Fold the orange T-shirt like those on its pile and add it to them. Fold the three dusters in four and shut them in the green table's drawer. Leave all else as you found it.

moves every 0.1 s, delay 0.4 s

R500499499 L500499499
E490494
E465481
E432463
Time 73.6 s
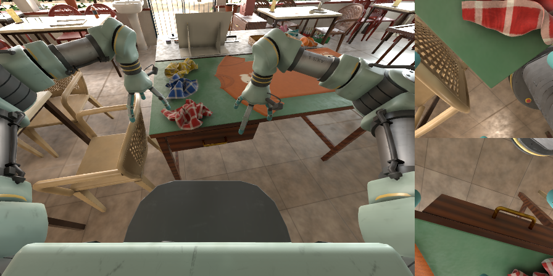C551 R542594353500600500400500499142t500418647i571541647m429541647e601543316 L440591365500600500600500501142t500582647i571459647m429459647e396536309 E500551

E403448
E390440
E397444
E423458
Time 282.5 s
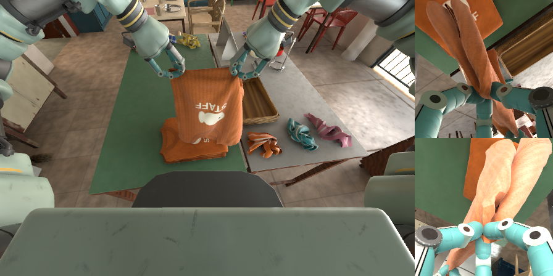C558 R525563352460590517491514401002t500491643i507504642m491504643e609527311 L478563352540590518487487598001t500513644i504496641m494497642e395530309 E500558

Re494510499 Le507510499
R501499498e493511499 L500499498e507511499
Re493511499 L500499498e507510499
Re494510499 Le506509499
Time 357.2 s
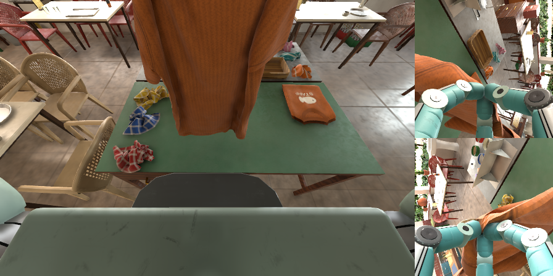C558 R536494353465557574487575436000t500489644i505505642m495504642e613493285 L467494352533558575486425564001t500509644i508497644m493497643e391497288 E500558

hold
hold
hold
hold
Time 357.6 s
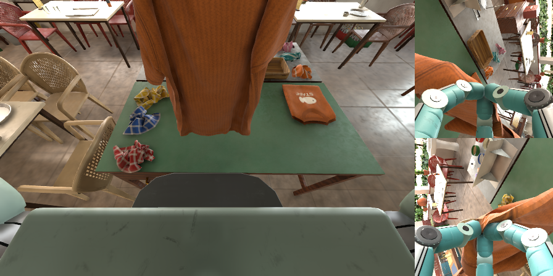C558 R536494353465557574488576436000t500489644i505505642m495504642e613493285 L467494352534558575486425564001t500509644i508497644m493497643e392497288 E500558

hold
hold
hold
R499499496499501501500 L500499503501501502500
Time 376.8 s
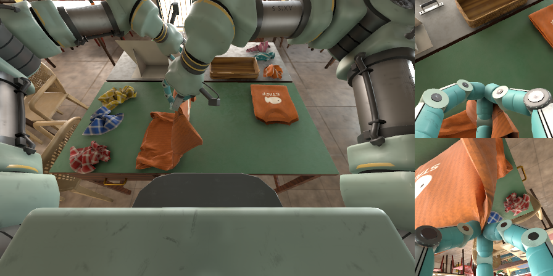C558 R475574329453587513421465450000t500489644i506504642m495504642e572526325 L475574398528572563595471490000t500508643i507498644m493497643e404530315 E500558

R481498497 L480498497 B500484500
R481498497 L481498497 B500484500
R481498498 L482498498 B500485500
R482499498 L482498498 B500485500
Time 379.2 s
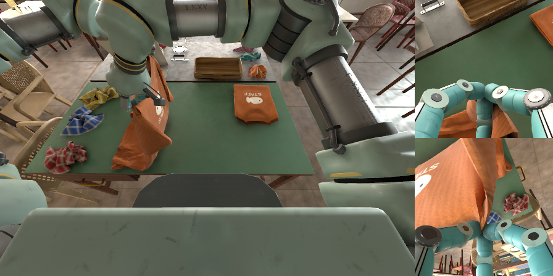C558 R442574328453587513421465450000t500489644i506504642m495504642e540525325 L442574398528572563595471491000t500508643i507498644m493497643e386534302 E500558

L498498498 B500498500
R499499498
L500498499
R501498498
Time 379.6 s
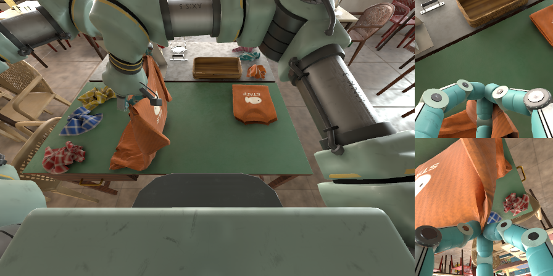C558 R440574328453587513421465450000t500489644i506504642m495504642e538524324 L440574397528572563595471491000t500508643i507498644m493497643e385534301 E500558

hold
hold
hold
hold
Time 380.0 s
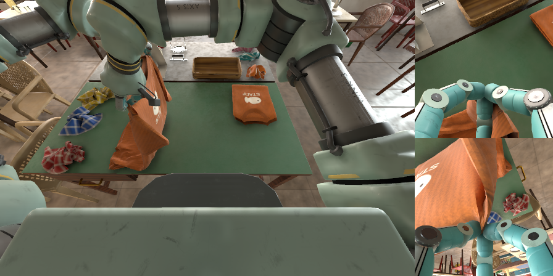C558 R440574328453587513421465450000t500489644i506504642m495504642e537524324 L439574397528572563595471491000t500508643i507498644m493497643e384534300 E500558

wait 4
Re499503500 L501497498e502503502
Re499505499 Le503505502
Re499506498 Le503507502
Re499508497 Le504509502
Re499508497 Le504510502
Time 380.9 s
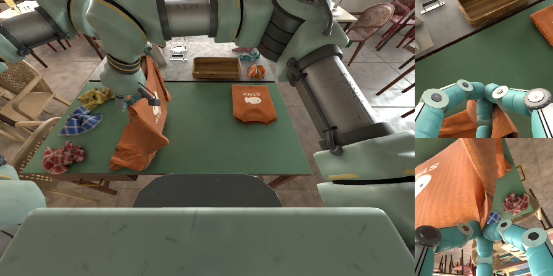C558 R440574328453587513421465450000t500489644i506504642m495504642e537524324 L439574397528572563595471491000t500508643i507498644m493497643e385534300 E500558

R502497499e498510496 Le505511502
Re498511495 Le505513502
R501497498e498512495 Le506514502
R501497498e497513494 Le506515502
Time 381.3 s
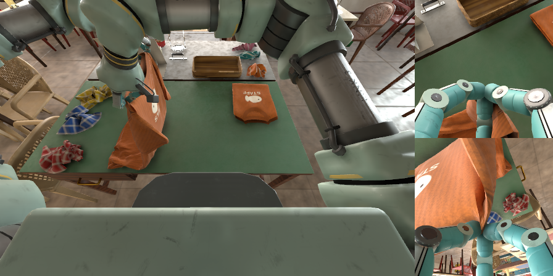C558 R440571328453587513421465450000t500489644i506504642m495504642e537522324 L439570397528572563595471491000t500508643i507498644m493497643e385532300 E500558

Re497513494 Le507515503
Re497513493 Le507515503
Re497513493 Le508515503
Re497513493 Le508515503
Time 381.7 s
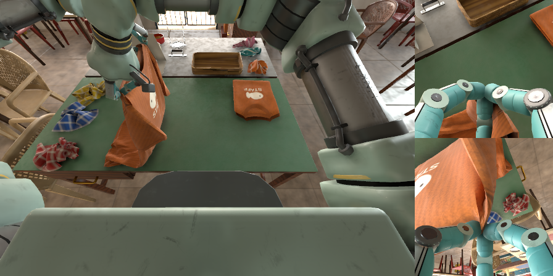C558 R440563328453587513421465450000t500489644i506504642m495504642e537517322 L439563397528572563595471491000t500508643i507498644m493497643e386528300 E500558

Re496514493 Le508515503
Re496514493 Le508515503
R501499499e496513493 Le508513503
Re496511494 Le508512503
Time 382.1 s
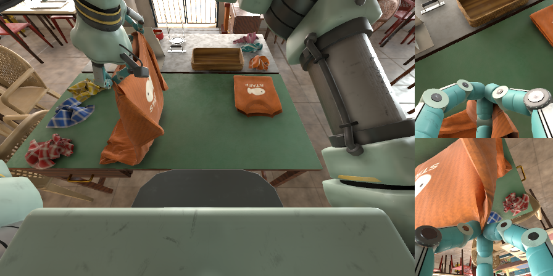C558 R439553328453587513421465450000t500489644i506504642m495504642e537512320 L439553398528572563595471491000t500508643i507498644m493497643e387523300 E500558

Re497510495 L502499499e507510503
R502499498e497508496 Le506508503
Re498507498
hold
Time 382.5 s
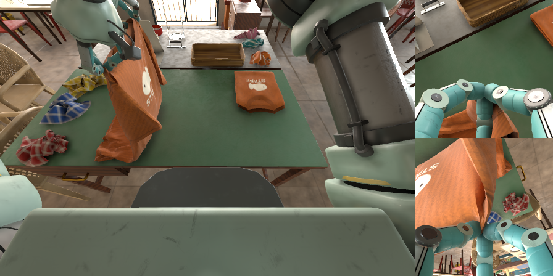C558 R439544328453587513421465450000t500489644i506504642m495504642e536507317 L439544398528572563595471491000t500508643i507498644m493497643e389519300 E500558

hold
hold
hold
R502500499 L502500498
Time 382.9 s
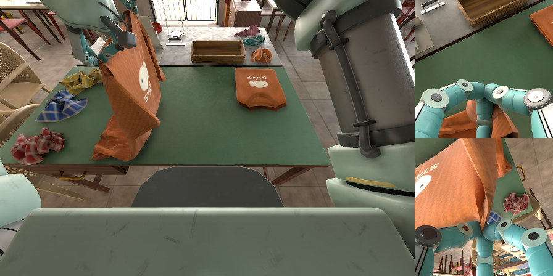C558 R439541328453587513421465450000t500489644i506504642m495504642e536505316 L439540398528572563595471491000t500508643i507498644m493497643e390517300 E500558

R506503499 L505503498500500501500
R511508498 L510507498
R518514498 L518514498499499503500
R523519498 L524519498498499504500
R526523499 L528523499498499504500
R528524499 L528524499498499504500
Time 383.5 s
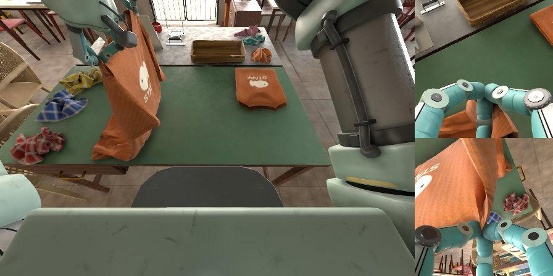C558 R440541328453587513421465450000t500489644i506504642m495504642e536505316 L439541398528572563595472491000t500508643i507498644m493497643e391517301 E500558

R528525498 L528524498498499504500
R527524498 L527524498498499505500
R527524497 L528524498498499505500t500477484
R527524497 L528525498498499505500
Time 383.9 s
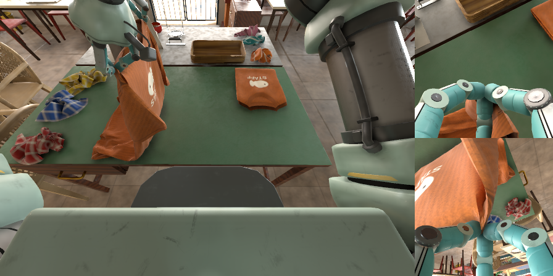C558 R447547328453587513421465450000t500489644i506504642m495504642e543508319 L446547398524574562597475492000t500508643i507498644m493497643e393518303 E500558

R527525498 L528524498498499504500
R528525499 L528524498499499504500
R527525499 L527524498499499504500
R527525498 L527525498498499504500
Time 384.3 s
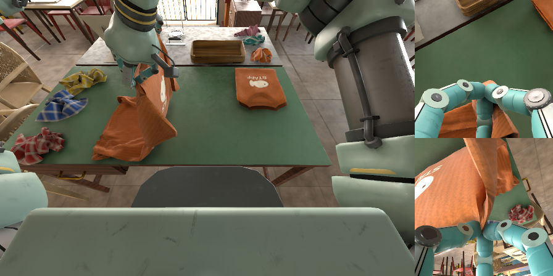C558 R455555328453587513421465450000t500489644i506504642m495504642e551513322 L455556398520577561598480494000t500508643i507498644m493497643e398518307 E500558

R527525498 L527525498498499504500
R527525498 L527525499498499505500
R526525498 L527525499498499505500
R526525498 L527525499498499505500
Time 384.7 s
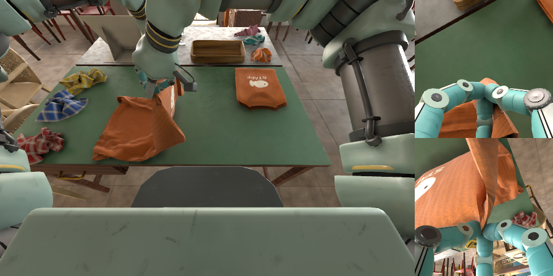C558 R464564328453587513421465450000t500489644i506504642m495504642e560518325 L463564398515579559599484496000t500508644i507498644m493497643e404520312 E500558

R526526498 L527525498498499504500
R526526499 L527525498499499504500
R526526498 L526525498499499503500
R526525498499500499500 L526525498
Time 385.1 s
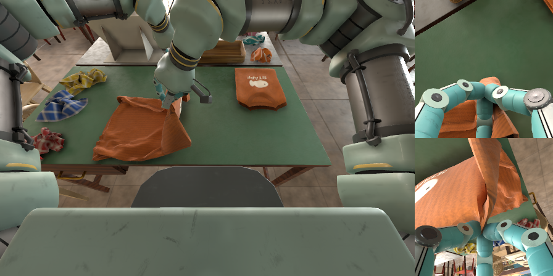C558 R472573328453587513421465450000t500489644i506504642m495504642e568524326 L471573398511581557599489497000t500508644i507498644m493497643e411521316 E500558

R526525498 L525525499499500500500
R525525499499500499500 L525526499
R525526499499500499500 L525526499
R525526499 L525526498499500499500
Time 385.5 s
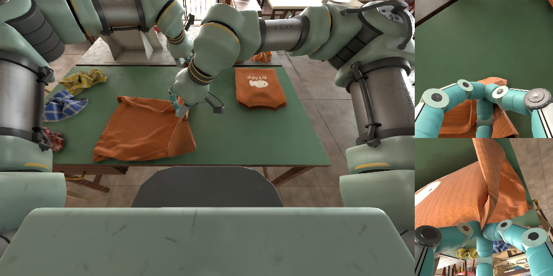C558 R480581328453587513421465450000t500489644i506504642m495504642e576531326 L480581398506583556600493498000t500508644i507498644m493497643e420524320 E500558

R525526499499500499500 L525526498
R524526498499500499500e522517493 L524526498
R524527498498500499500e521517492 L524526499500500499500
R524526498e521517491 L524526498
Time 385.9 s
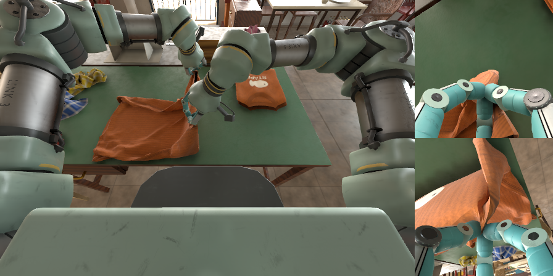C558 R488590328454588512421465450000t500489644i506504642m495504642e584537324 L488590398507583555600493498000t500508644i507499644m493497643e426529324 E500558

R524527499e522518490 L524526499500501499500
R524526499499500499500 L524526498499501499500
R524527499 L524526499
R523526499499500499500 L522526498499500499500
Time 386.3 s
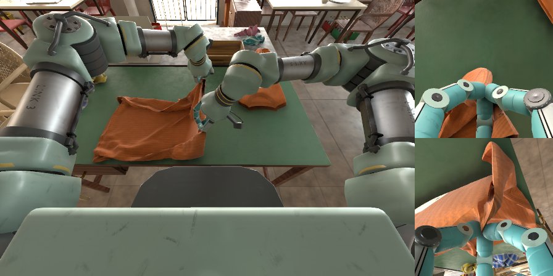C558 R496599328455589511420465450000t500489644i506504642m495504642e592543322 L496599398507583555600492499000t500508643i507499644m493497643e433535326 E500558

R519523498499500499500 L519522499
R515517498 L515517499500500499500
R509510499 L509510498
hold
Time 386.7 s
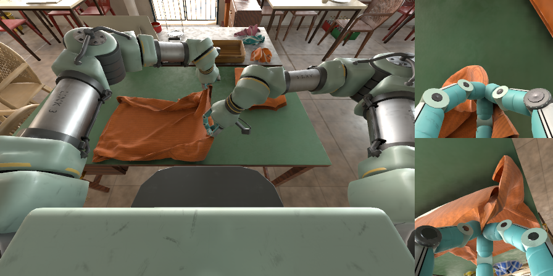C558 R504608328455589509420465451000t500489644i506504642m495504642e599548319 L504608398509584554600491498000t500508643i507499644m493497643e440541328 E500558

hold
hold
hold
hold
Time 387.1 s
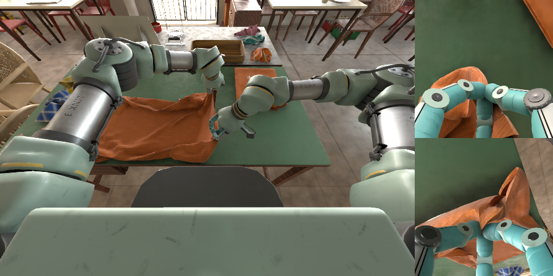C558 R509614328456589509420465451000t500489644i506504642m495504642e604552316 L509614398509584553600490498000t500508643i507499644m493497643e446546328 E500558

hold
R502502499 L502502499
R505506498499500500500 L505505499
R510512498 L510511499500500499500
R514515499 L513515499
R516518499499499500500 L516518499500501499500
R517519499 L517519498500501499500
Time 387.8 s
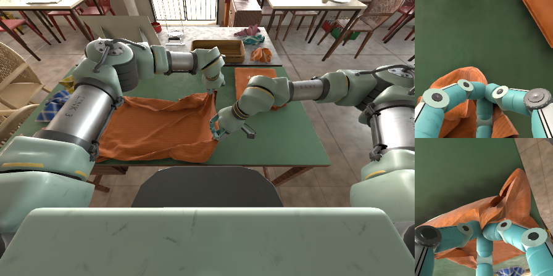C558 R509614328456589509420465451000t500489644i506504642m495504642e604552316 L509614398509584553599490498000t500508643i507499644m493497643e446547328 E500558

R517520498 L517519498
R516520498499500500500e510508491 L517519498500500498500
R516520499499500499500e511508491 L516519499
R516519499498500499500e511507491 L516519498
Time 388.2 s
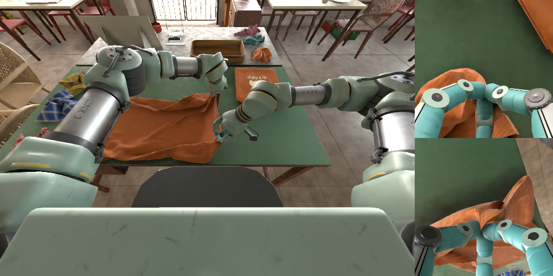C558 R513619328456589508420465451000t500489644i506504642m495504642e608555313 L513619398510584553599489498000t500508643i507499644m493497643e450550328 E500558

R517520499e511509490 L516519499500501499500
R517519499497499500500 L516519498
R517520499497499500500 L516520498
R516519499496499500500 L515519498
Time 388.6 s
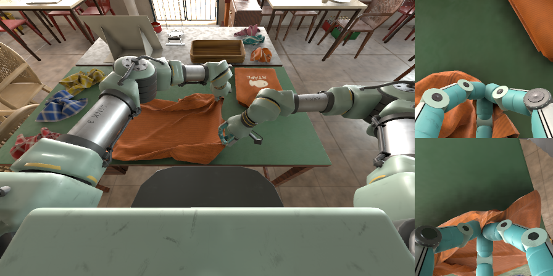C558 R519625328456589506420464451000t500489644i506504642m495504642e612558310 L519626398512584553599488498000t500508643i507499644m493497643e456556328 E500558

R513517499 L513517498499500500500
R510513499497500500500 L510512499
R506507499 L506507498
hold
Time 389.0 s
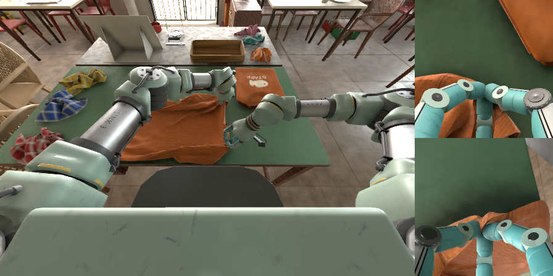C558 R525632329456590503421463452000t500489644i506504642m495504642e615561307 L524632398513584552599487497000t500508643i507499644m493497643e463561326 E500558

R500500499
hold
hold
hold
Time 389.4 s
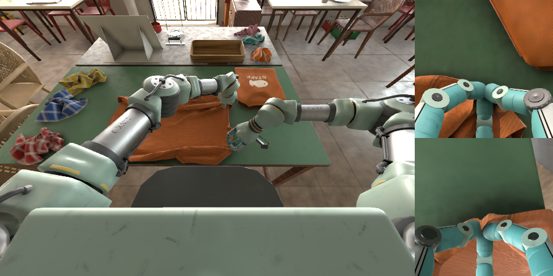C558 R529638328456590500421461453000t500489644i505504642m495504642e617563304 L528638398512585552599487497000t500508643i507499644m493497643e469566324 E500558

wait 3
R499498499 Li469515472m529516474
Lt500478485i470514474m529515476
Rt500524484i475484477m525484477 Lt500480487i472513477m526514479
Rt500522486i476485479m524485479 Lt500485491i477510483m521511485
Rt500520488i479487483m521487483 Lt500487492i479509485m519510487
Rt500515492i485490489m515490489 Lt500491495i485505491m514507492
Rt500513493i488492491m513491491 Lt500501500i497498498m502500499
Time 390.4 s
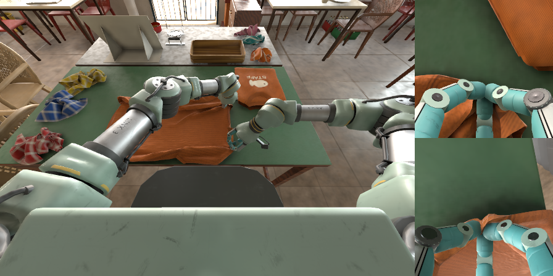C558 R529638329456590500421461453000t500489644i506504642m495504642e617563304 L529638398512585552599487497000t500509644i507499644m492497643e469566324 E500558

Rt500509496i492494495m508494495 Lt500507502i506493502m494495503
Rt500501500i501500501m498500501 Lt500508502i508492502m493494503
Rt500495502i508504504m491504504 Lt500507502i508493503m492495503
Rt500495502i509504504m490505504 Lt500503501i504497501m496498501
Rt500495501i509504503m491505503 Li501499501
Rt500496500i506503501m494503501 Lt500501500i502499500m499499500
Ri503502500m497501500
Rt500497500i503502500m497501500 Lt500503500i503499500m497498500
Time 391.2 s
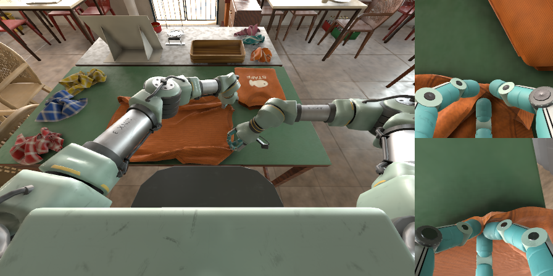C558 R529638329456590500421461453004t500487645i507505644m493505644e617563304 L529638398512585552599487497016t500517646i514492646m486492646e469566324 E500558

hold
Rt500496500i503502500m497502500 Lt500504500i503498500m496498500
hold
hold
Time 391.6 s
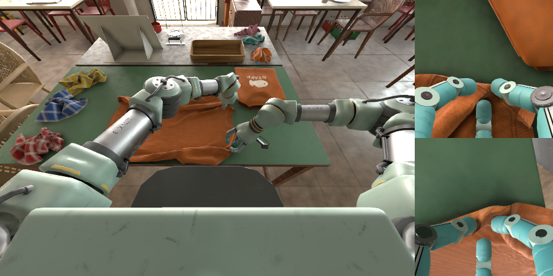C558 R529638329456590500421461453021t500482646i516509646m484509646e617563304 L529638398512585552599487497020t500518646i516491646m484491646e469566324 E500558

hold
Rt500498500i502501500m498501500 Lt500502500i502499500m498499500
Li502499500
Rt500496500i503502500m497502500 Lt500504500i504498500m497498500
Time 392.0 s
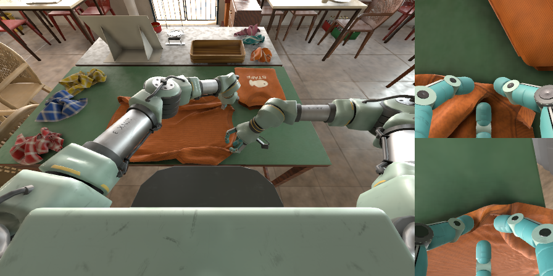C558 R529638329456590500421461453028t500478646i519511646m481511646e617563304 L529638398512585552599487497028t500522646i519489646m481489646e469566324 E500558

hold
Ri502501500 Li502499500
hold
Rt500498500i502501500m498501500 Lt500502500i502499500m498499500
Ri502501500
Rt500497500i503502500m496502500 Lt500504500i503498500m497498500
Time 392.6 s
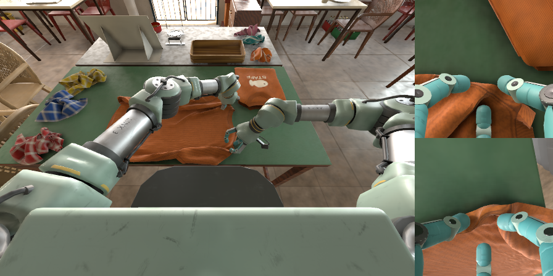C558 R529638329456590500421461453037t500473646i523513646m477513646e617563304 L529638398512585552599487497037t500527646i523487646m477487646e469566324 E500558

R501498499 L499497498
R502497499t500496500i504502500m496502500 L500496498t500504500i503498500m496498500
R506496499 L501494498
R509494498t500496500i504502500m497502500 L503492498t500503500i504498500m496498500
R511493498 L503490498
R512491498t500497500i503502500m497502500 L504489497t500503500i503498500m497499500
R512490499i502501500 L502487497500499499500i502499500
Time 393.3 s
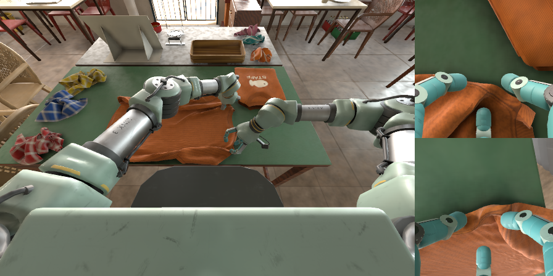C558 R529638329456590500421461453045t500469646i526515647m473515647e617563304 L529638398512585552599487497045t500531646i526485647m474485647e470566324 E500558

R511488499t500498500i502501500m498501500 L501485496499498498500t500502500i502499500m498499500
R509484499 L498482496498495497500m499499500
R508480499t500499500m499501500 L496479495497494496500t500502500m499499500
R507475500t500499500e506483496 L494475494497492496500
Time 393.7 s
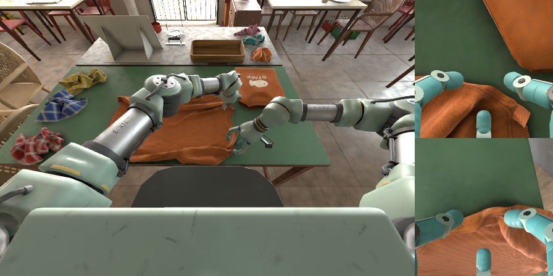C558 R533636328456590500421461453053t500465646i530517647m470517647e620562302 L530636398512585552599487497053t500534646i530483647m470483647e470565324 E500558

R507472499t500498500i501501500m499501500 L493472494497492495500i501499500m499499500
R507469500t500499500 L492470493497492495500t500501500
R507469500 L491471494497493495500
R504477500m499500500 L493478495498495497500i501500500
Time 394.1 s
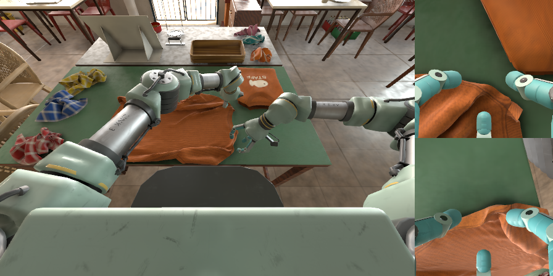C558 R536632329456590500421461453057t500464646i532518647m469518647e623559299 L530631397513585551599485501057t500536646i532482647m468482647e469561325 E500558

hold
hold
L498498499500499500500
hold
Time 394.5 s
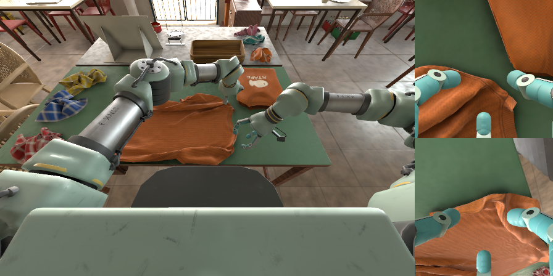C558 R539623329456590500421461453059t500462646i532519647m468519647e625553297 L528622396513586549597479511059t500538646i532481647m468481647e464555327 E500558

hold
L499498498
R500494499t500499500i501500500m499501500 L497494497499499499500t500501500m499500500
R502486499 L494486497498496498500
